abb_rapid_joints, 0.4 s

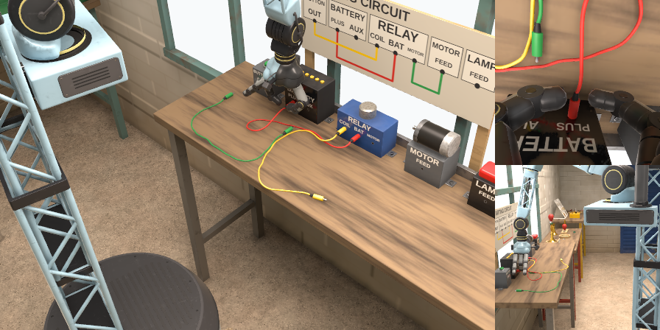R joints 16 62 13 109 -31 12 -90, 644 -23 47, 1 9 -100, -35 93 9, 23, tips 0 -24 158, 30 123 158, 0 22 160, -30 124 157. Torso joints 771. Base. Camera -112 -1284 1114, 33 68 -66, 87 -49 -7
MoveAbsJ [15.9,61.7,13.2,108.8,-30.6,12.3,-89.9], vmax, fine, tool0;
g_MoveTo 23.5;
Set_thumb [0.0,-24.4,157.7];
Set_index [30.3,123.4,158.2];
Set_middle [0.0,22.4,160.3];
Set_ring [-30.3,124.3,157.4];
Set_torso [770.9];
Set_base [0.0,0.0,0.0];

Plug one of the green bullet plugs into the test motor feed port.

MoveAbsJ [10.2,56.3,11.3,115.7,-29.3,9.5,-85.4], vmax, fine, tool0;
g_MoveTo 24.2;
Set_thumb [0.0,-25.6,158.4];
Set_index [30.3,125.2,157.2];
Set_middle [0.0,23.5,160.4];
Set_ring [-30.3,125.0,157.0];
Set_base [0.1,-0.1,0.0];
